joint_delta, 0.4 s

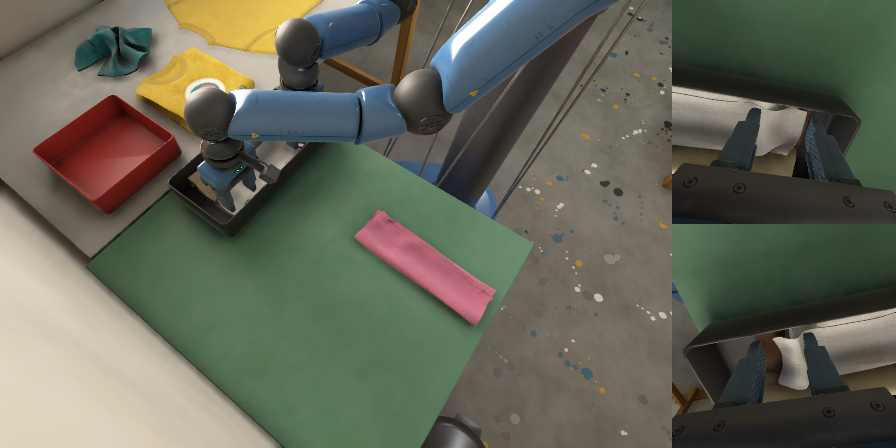R joints -28 6 105 -3 -109 89, 430 -39 859, 5 -2 -100, 88 47 4, 41. L joints -17 30 69 2 -98 -44, 596 51 859, 2 -4 -100, 88 47 0, 49. Torso joints 696. Base. Camera 600 497 1503, -21 -42 -88, -91 42 1

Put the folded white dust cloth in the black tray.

R488503464487517510495 L510500467507538489495 B500500500
